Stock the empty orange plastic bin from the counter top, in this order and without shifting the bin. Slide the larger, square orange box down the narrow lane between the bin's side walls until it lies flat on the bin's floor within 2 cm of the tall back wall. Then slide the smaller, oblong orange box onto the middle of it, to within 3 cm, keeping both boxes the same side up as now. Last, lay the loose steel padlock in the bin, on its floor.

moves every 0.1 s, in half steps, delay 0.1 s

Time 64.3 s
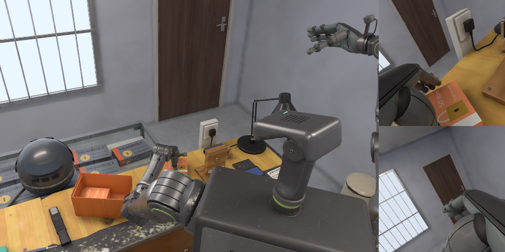C535 R615602529414542530526484595114t518487647i525624648m505625649r485625645l467623622e675664462 L505791578523597511499512401114t519516646i525375648m505372647r485372643l467368616e470745462

Ll500502502
Lt499500500l500503502
hold
Ll500502502
Ll500502501
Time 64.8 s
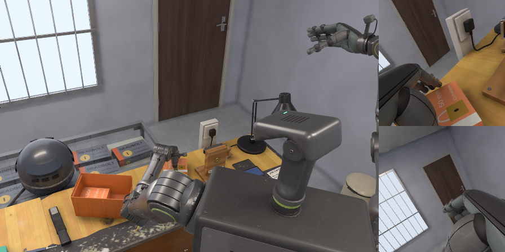C535 R616602529414542531526484595114t518487647i525624648m505625649r485625645l467623622e675664462 L505791578523597511499512401114t518516645i525377649m505372647r485372643l467372619e470745462

hold
Ll499499500
Ll498496497
L503500497500498500500l499497498
L503506497502494501500l500501500
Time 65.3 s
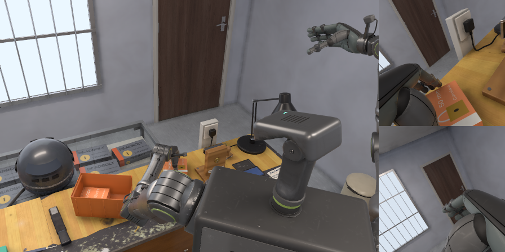C535 R616602529414542531526484595114t518487647i525624648m505625649r485625645l467623622e675664462 L505791578523597511500512401114t518516646i525377649m505372647r485372643l466373619e470745462

L503512497502492501500l501501501
L503514497502490501500
L503510497500492500500
Li501491497
Li501490496
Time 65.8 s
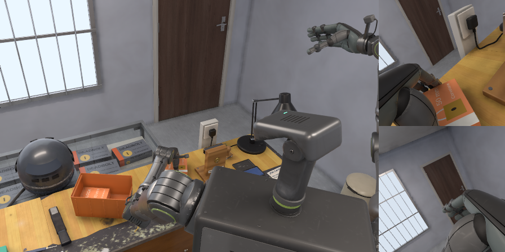C535 R616602528414542531526484595114t518487647i525624648m505625649r485625645l467623622e675664462 L505793578522597513505512401114t518516645i525375648m505372647r485372643l467374620e472746462

Li501491496
Li500500499
Li500502500
hold
Lt500497501i500501500m500502501r500502501l500504503
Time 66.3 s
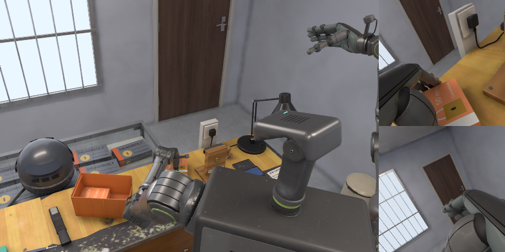C535 R615602529414542530526484595114t518487647i525624648m505625649r485625645l467623622e675664462 L505794578522597513505512401114t518516645i525376648m505372647r485372643l467374620e472746462

Lt500494502m500505502r500505502l500507504
Lt500491503i500499500m500508502r500509502l500508505
Lt499490502m500510501r500510501l500507504
Lt500501499m500511500r500511500l500505503
Lt500503499i500501500m500499500r500503500l500501500
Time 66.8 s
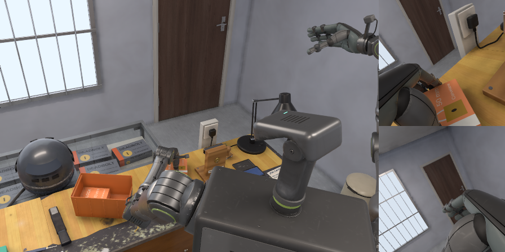C535 R616602528415542531526484595114t518487647i525624648m505625649r485625645l467623622e675664462 L505794578522597513505512401110t519508648i525377649m505384649r485384645l467382625e472746461

Lt500487503i500510503m500501501l500501501
Lt500471505i500518503m500508500r500499500l500502501
Lt500474504i500514501m500510500r500504500
Li499515501r500506500l500501501
Ll500503501
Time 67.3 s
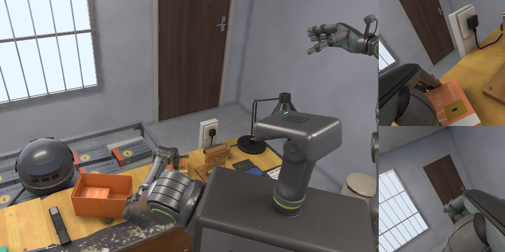C535 R616602528414542531526483595114t518487647i525624648m505625649r485625645l467623622e675664462 L505793578522597513505512401101t519505649i525386650m505387649r485386645l467383626e472746461

L502502501t499478503m500507500l500504502
Lt499477503l500505502
L501504498t498475503i500510501r500504500l500505502
Lt498474503i500511501l500503501
L501506498t498473503i500512501m500507500l500501500
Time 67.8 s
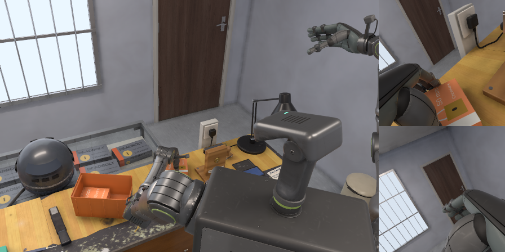C535 R616602528414542531526483595114t518487647i525624648m505625649r485625645l467623622e675664462 L505793578522597513505512401100t520505649i525387650m505388649r485387644l467384626e472746462

L501508498t497472502i500513501l501500500
L501510498t497471502m500508499r500505501l500495497
hold
Lt497470502i500515501m500509500l500498499
Lt497469502i500516501m501510500l499495497
Lt497468502i500517502
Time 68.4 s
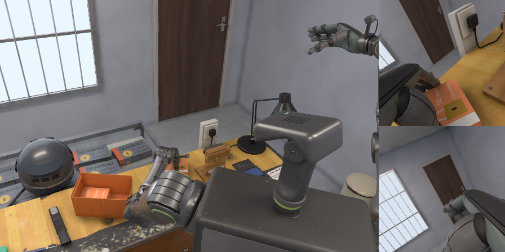C535 R616602528414542531526483595114t518487647i525624648m505625649r485625645l467623622e675664462 L505794578522597512506512401099t519504649i525387649m505387649r485387645l467378623e472746462

Lt497466502m501511501l500497498
L499506497
L499504497t497464501i500518501m500512500
L499500497
L501498498t497462501i500520501r501506500
L501494498
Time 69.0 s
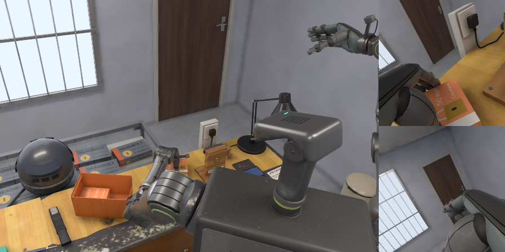C535 R616602529414542531526484595114t518487647i525624648m505625649r485625645l467623622e675664462 L505793578522597512506511401098t519503649i525387650m505387649r485387645l467376621e472746462

L501492498t498461501i500521502m500513500r501507501
L499488497
L499484497
L502480496502500501500
L502480496r500506500
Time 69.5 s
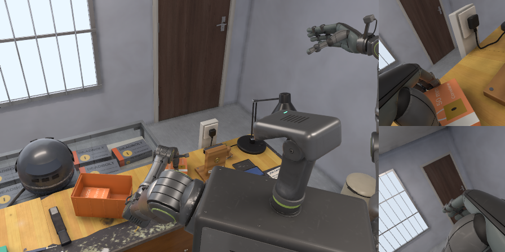C535 R615602529415542530526484595114t518487647i525624648m505625649r485625645l467623622e675664462 L505792578522597513506512401098t518503649i525387650m505387649r485387645l467376621e471746462

hold
L502488496
hold
hold
hold
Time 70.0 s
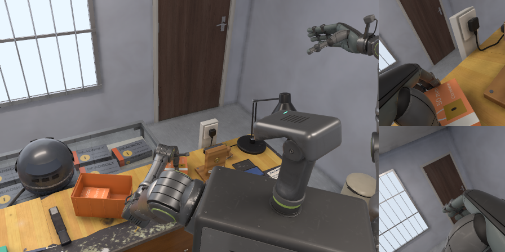C535 R615602529415542531526484595114t518487647i525624648m505625649r485625645l467623622e675664462 L505791578522597513506512401098t517503649i525387650m505387649r485386645l467376621e471746462

L501486498
L500476496
L494458493503496499500
L485444484504492500500
L468432473509484500500t500462501i500522501r500507501
L453424459513476499500
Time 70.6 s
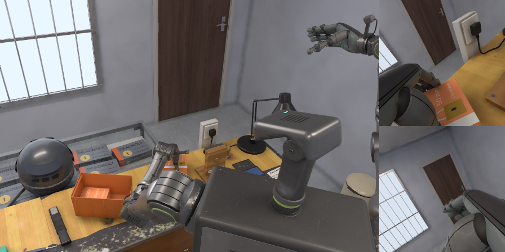C535 R616602529414542530526484595114t518487647i525624648m505625649r485625645l467623622e675664462 L503784577522596515509514401098t517503649i525387650m505387649r485386645l467376621e467746460

L437426445518468499500
L427428438521462498500
L421430436521460498500
L420432433522458499500
L420432433522458499500
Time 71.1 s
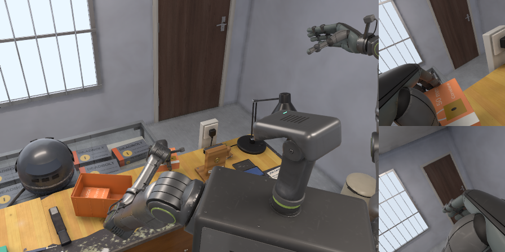C535 R615602528414542530526484595114t518487647i525624648m505625649r485625645l467623622e675664462 L489769567517593533533527410098t518503649i525387650m505387649r485387645l467376621e453747446

L420434433522458499500
L420436435520458500500
L418442434519456502500
L418454434515456505500t500463501
L416466433511454505500
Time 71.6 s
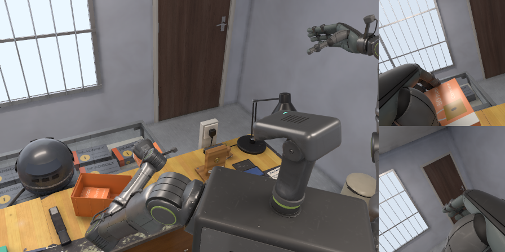C535 R615602529414542530526484595114t518487647i525624648m505625649r485625645l467623622e675664462 L469755552502585552562540432098t518503649i525387650m505387649r485387645l467376621e442746434

L415480435506454507500
L413490434502452510500
L413498434500452511500
L413500434499452513500
L412500436499452513500
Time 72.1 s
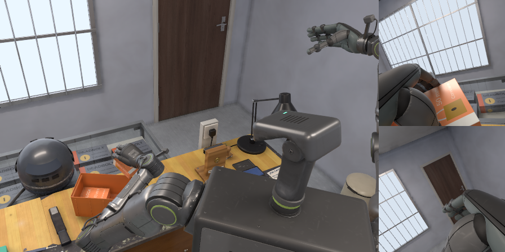C535 R615602529414542530526484595114t518487647i525624648m505625649r485625645l467623622e675664462 L449753539479583551578546458098t518503649i525387650m505387649r485387645l467376621e438745428

L412500436497452512500
L411500435498450510500
L412500436498452510500
L419500441498454510500
L429500448498460510500
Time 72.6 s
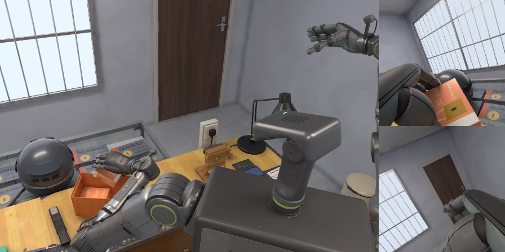C535 R615602529414542530526484595114t518487647i525624648m505625649r485625645l467623622e675664462 L429753525458581540585551486098t518503649i525387650m505387650r485387645l467376621e435743426

L447498461499470508500t501464501i499521501
L462498472498480505500
L481496485498488504500
L492496490
L500496496
